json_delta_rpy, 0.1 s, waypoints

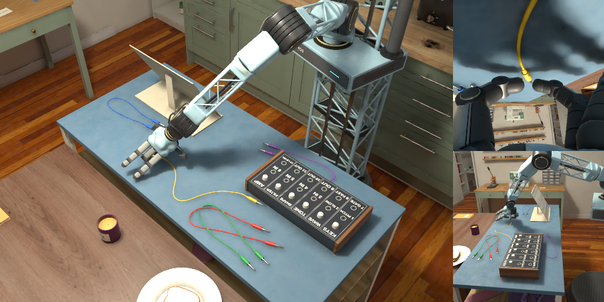R 881 -68 24, 33 -52 -78, 89 46 7, 12, tips 0 -19 158, 30 124 157, 0 16 160, -30 125 157. Base. Camera 1332 1197 1325, -38 -60 -70, -84 54 0

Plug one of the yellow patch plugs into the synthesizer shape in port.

{"arm": {"position": {"x": 0.0, "y": 0.0, "z": -14.0}, "rotation": {"roll": 0.7, "pitch": -0.2, "yaw": -0.1}, "grip": 0.03, "thumb": {"thumb_x": 0.0, "thumb_y": -0.3, "thumb_z": 0.1}, "index": {"index_x": 0.0, "index_y": 0.5, "index_z": -0.2}, "middle": {"middle_x": 0.0, "middle_y": -8.1, "middle_z": 0.0}, "ring": {"ring_x": 0.0, "ring_y": -0.1, "ring_z": 0.1}}, "base": {"forward": 0.2, "left": 0.0, "turn_left": 0.0}}
